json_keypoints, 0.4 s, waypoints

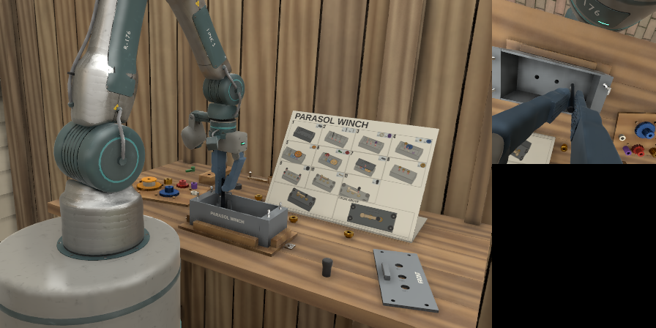R 369 27 107, 1 0 -100, -17 98 0, 8. Base. Camera -350 -740 465, 70 67 -27, 70 -72 4
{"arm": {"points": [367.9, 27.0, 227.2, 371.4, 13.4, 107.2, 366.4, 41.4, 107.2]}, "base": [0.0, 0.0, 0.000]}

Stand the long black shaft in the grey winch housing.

{"arm": {"points": [368.1, 27.2, 223.1, 370.7, 17.6, 103.1, 367.2, 37.3, 103.1]}, "base": [0.1, 0.0, 0.000]}
